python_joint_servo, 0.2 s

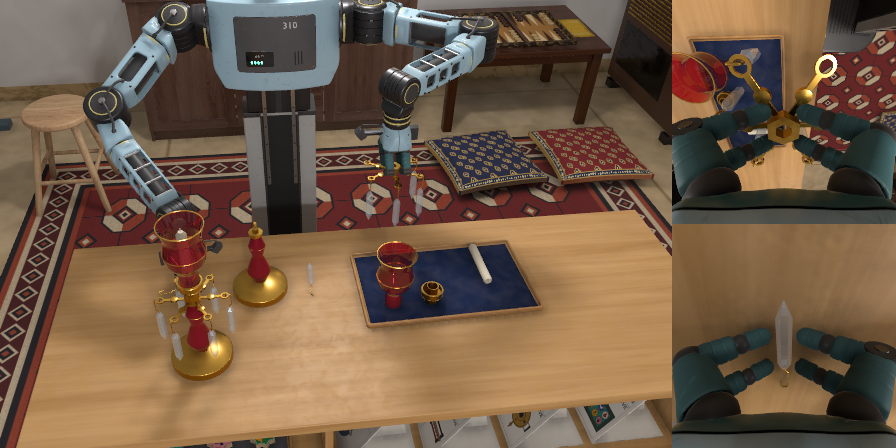R joints 58 41 -90 77 -111 64 -150, 484 -240 4, 0 0 -100, 98 19 0, 21, tips 19 -19 110, 19 19 109, -19 19 109, -19 -18 109. L joints 92 65 -93 117 -88 90 -127, 414 251 262, -5 0 -100, -100 -1 5, 21, tips 19 18 109, 19 -19 109, -19 -18 109, -19 18 109. Torso joints 733. Base. Camera 1660 -7 1118, -78 8 -62, 10 100 1
right.servo_j([1.009, 0.720, -1.580, 1.347, -1.931, 1.114, -2.623])
right.gripper.move(0.021)
right.move_thumb(0.019, -0.019, 0.110)
right.move_index(0.019, 0.019, 0.109)
right.move_middle(-0.019, 0.019, 0.109)
right.move_ring(-0.019, -0.018, 0.109)
left.servo_j([1.601, 1.135, -1.615, 2.043, -1.533, 1.577, -2.222])
left.gripper.move(0.021)
left.move_thumb(0.019, 0.018, 0.109)
left.move_index(0.019, -0.019, 0.109)
left.move_middle(-0.019, -0.018, 0.109)
left.move_ring(-0.019, 0.018, 0.109)
torso.move(0.733)
base.move(0.000, 0.000, 0.000)

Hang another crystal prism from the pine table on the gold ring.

right.servo_j([0.997, 0.708, -1.583, 1.326, -1.937, 1.096, -2.627])
right.move_middle(-0.019, 0.018, 0.109)
left.servo_j([1.602, 1.136, -1.615, 2.045, -1.533, 1.579, -2.221])
left.gripper.move(0.006)
left.move_thumb(0.019, 0.009, 0.103)
left.move_index(0.020, -0.007, 0.102)
left.move_middle(-0.018, -0.005, 0.100)
left.move_ring(-0.018, 0.006, 0.101)
